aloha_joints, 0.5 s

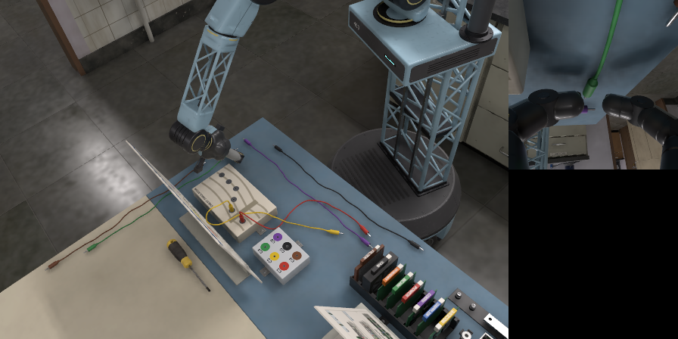R joints -9 63 3 84 -22 66 87, 687 34 24, -42 -38 -82, 52 -85 13, 17, tips 0 -21 158, 30 125 157, 0 19 160, -30 125 156. Torso joints 581. Base. Camera 817 1086 1157, -12 -63 -77, -93 34 -13
[-0.149, 1.096, 0.056, 1.459, -0.387, 1.149, 1.510, 0.11, 0.000, -0.021, 0.158, 0.030, 0.125, 0.157, 0.000, 0.019, 0.160, -0.030, 0.125, 0.156, 0.581, 0.000, 0.000, 0.000]

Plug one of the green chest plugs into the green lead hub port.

[-0.150, 1.124, 0.051, 1.441, -0.382, 1.137, 1.516, 0.10, 0.000, -0.020, 0.158, 0.030, 0.126, 0.156, 0.000, 0.018, 0.160, -0.030, 0.125, 0.156, 0.581, 0.000, 0.000, 0.000]
